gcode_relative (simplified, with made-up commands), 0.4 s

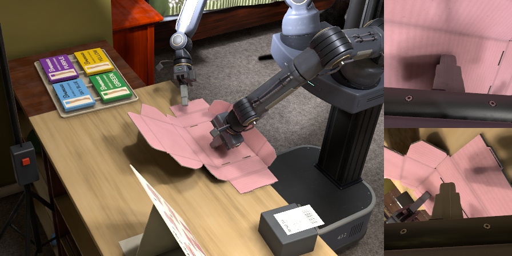R 553 -151 761, 31 71 -63, -51 -44 -74, 0. L 561 64 731, 15 -48 -87, 8 -87 49, 0. Base. Camera 1367 1221 1870, -42 -68 -61, -87 50 4

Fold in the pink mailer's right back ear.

T1 G91 G1 X80.5 Y-8.6 Z-19.5 A5.5 B2.9 C2.7 S0.2
T2 G91 G1 X0.0 Y0.0 Z0.0 A0.0 B0.0 C0.0 S0.4
